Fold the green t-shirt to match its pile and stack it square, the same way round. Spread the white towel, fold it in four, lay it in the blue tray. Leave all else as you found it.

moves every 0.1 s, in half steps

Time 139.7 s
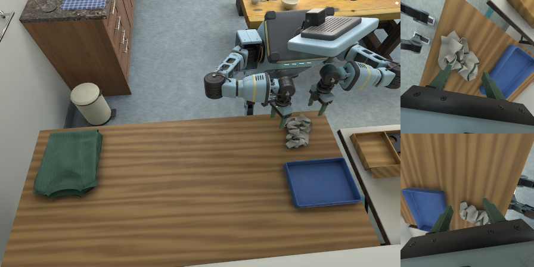C560 R597746409508598481467521592069e516703431 L649745428507598481533479408070e721696441

B499512502
B499510502
B499509501
B499508501
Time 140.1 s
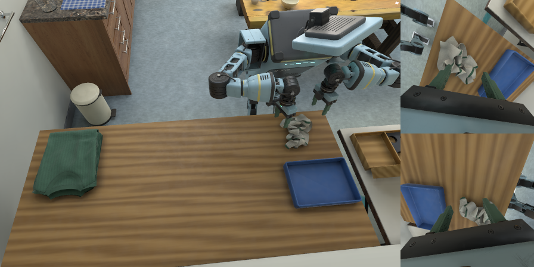C560 R602746410508598481466521592069e522703432 L654745429508598481533479408070e726696443

B499506501
B500505501
B500504500
hold
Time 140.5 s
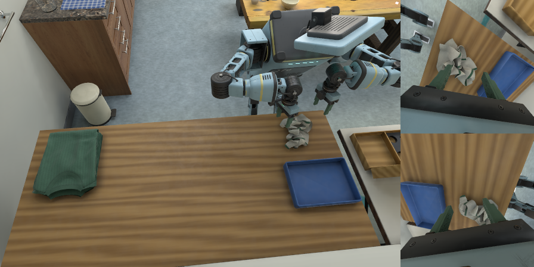C560 R604746410508598481466521592069e524703432 L656745429508598481533479408070e729696444

hold
hold
hold
hold
